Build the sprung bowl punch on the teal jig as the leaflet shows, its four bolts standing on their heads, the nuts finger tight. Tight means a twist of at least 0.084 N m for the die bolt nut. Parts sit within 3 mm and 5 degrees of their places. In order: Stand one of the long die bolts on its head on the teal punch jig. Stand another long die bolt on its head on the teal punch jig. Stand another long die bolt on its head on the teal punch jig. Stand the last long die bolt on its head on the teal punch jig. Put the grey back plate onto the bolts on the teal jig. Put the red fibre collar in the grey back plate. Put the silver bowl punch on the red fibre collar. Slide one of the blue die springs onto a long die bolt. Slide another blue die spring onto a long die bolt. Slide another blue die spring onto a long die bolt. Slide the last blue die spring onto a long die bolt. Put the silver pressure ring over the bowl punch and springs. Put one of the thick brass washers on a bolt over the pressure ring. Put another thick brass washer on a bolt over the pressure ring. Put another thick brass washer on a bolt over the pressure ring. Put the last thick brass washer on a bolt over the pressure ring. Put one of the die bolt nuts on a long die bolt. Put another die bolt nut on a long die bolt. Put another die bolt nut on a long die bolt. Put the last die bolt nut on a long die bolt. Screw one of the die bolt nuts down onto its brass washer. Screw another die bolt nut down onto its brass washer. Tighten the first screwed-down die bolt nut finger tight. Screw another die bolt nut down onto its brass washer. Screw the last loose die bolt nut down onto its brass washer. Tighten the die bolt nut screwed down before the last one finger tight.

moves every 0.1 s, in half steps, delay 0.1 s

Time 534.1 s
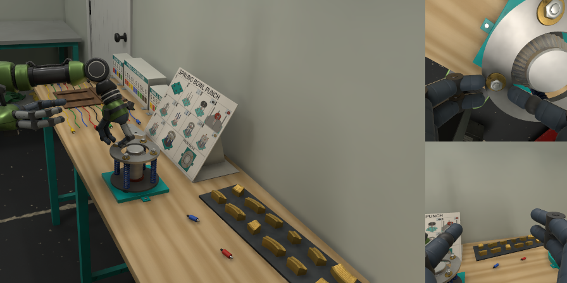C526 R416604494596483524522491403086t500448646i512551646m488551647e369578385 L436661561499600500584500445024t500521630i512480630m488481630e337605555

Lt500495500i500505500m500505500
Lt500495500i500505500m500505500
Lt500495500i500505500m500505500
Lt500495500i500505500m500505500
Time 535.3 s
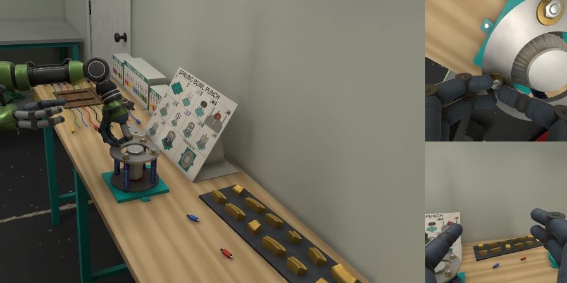C526 R416604494596483524522491403086t500448646i512551646m488551647e369578385 L436661561500600500584500445001t500509628i512488631m488494630e337605555

L496502503500542500500t500497499
L495502505500586500500i500505498m500501499
L493502507500622500500
L495502507500626500500t500495497i500506497
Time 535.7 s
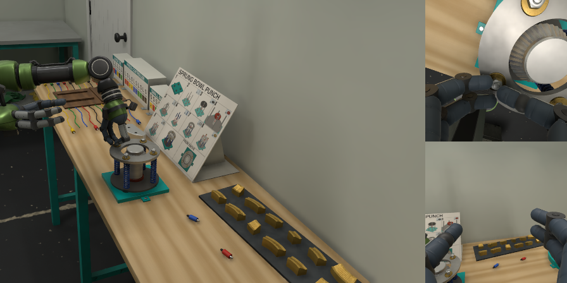C526 R416604494596483524522491403086t500448646i512551646m488551647e369578385 L436661561499600501558501418002t500510629i512487631m488494629e342603557

L497502505498592500500
Lt500494497i500507497m500502499
Li500508496
hold
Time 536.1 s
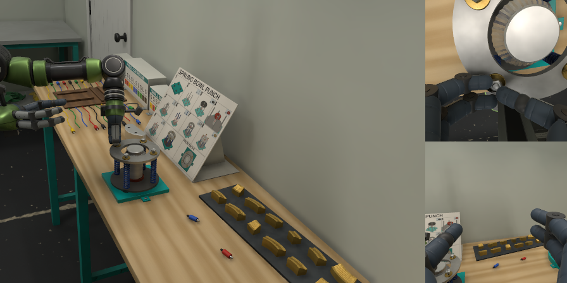C526 R416605494596483524522491403086t500448646i512551646m488551647e369578385 L436661562499600500521500402000t500509628i512487631m488496628e348601559

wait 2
Lt500497499i500504498
Lt500501500i500501500
Lt500502500i500498500m500498500
Lt500503500i500497500m500497500
Lt500504500i500495500m500495500
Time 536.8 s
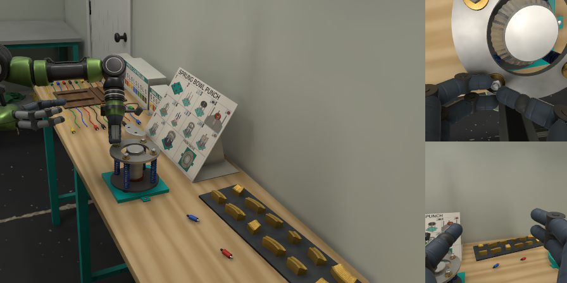C526 R416604494596483524522491403086t500448646i512551646m488551647e369578385 L436661562499600500521500402002t500510628i512487632m488496628e348601559

Lt500509501i500492500m500489501
Lt500512501i500493499m500488501
Lt500508501m500490502
Li500499500m500494502
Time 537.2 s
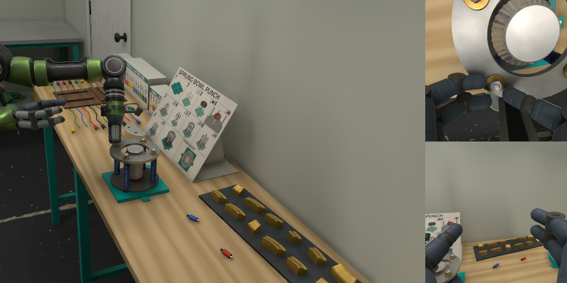C526 R416604494596483524522491403086t500448646i512551646m488551647e369578385 L436661562499600500521500402021t500520629i512479631m488485629e348601559

Li500501500
hold
Lm500499500
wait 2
L498498500500494498500
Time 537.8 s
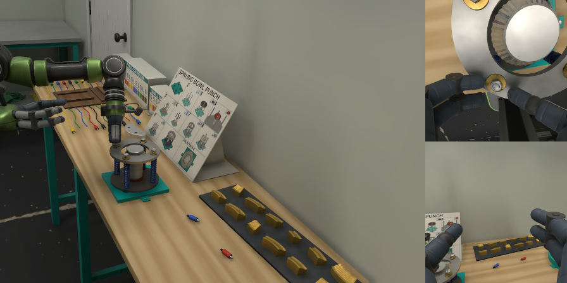C526 R416604494596483524522491403086t500448646i512551646m488551647e369578385 L436661562499600500521500402024t500521629i512480631m488480631e348601559

L498498500500486498500
L498498500500474500500
L498498498500464500500
L498498498500452500500
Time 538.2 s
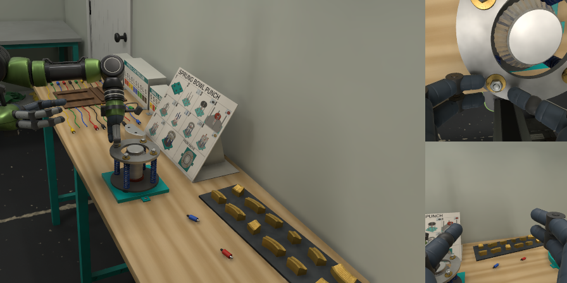C526 R416604494596483524522491403086t500448646i512551646m488551647e370578385 L436661562499600500533500406024t500521629i512480631m488480631e346602558

L498500498500442500500
L498500498500438500500
L500500498500438498500
L500498498500446498500
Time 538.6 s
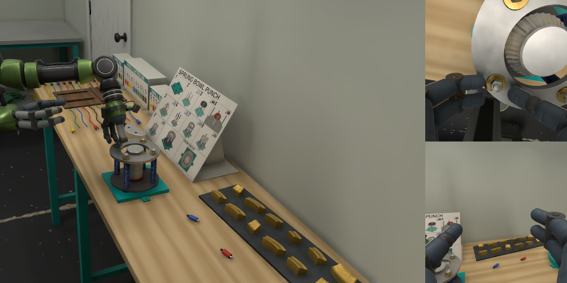C526 R416604494596483524522491403086t500448646i512551646m488551647e369578385 L436661561499600500563500423024t500521629i512480631m488480631e341604556

L500498498500454498500
L498498498500466500500
L498498498500476500500
hold
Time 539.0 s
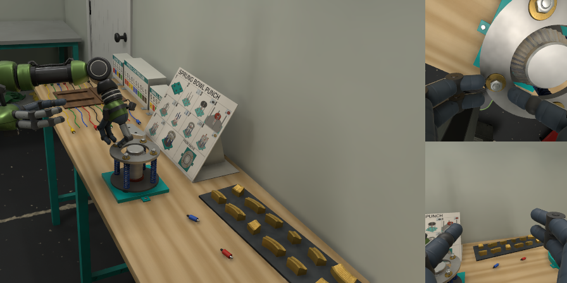C526 R416604494596483524522491403086t500448646i512551646m488551647e369578385 L436661561499600499580500439024t500521629i512480631m488480631e338605555

hold
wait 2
Lt500496501i500505500m500505500
hold
Lt500495500i500505500m500505500
